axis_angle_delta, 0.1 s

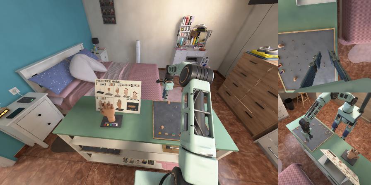R 666 -42 940, -1 0 -100, 99 17 -1, 30. Base. Camera 5 142 1543, 76 6 -65, 8 -100 0

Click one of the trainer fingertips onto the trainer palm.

position: 2.0 -3.9 -2.2; rotation: -0.53 -0.62 0.58 0.9
base: 0.0 0.0 0.0
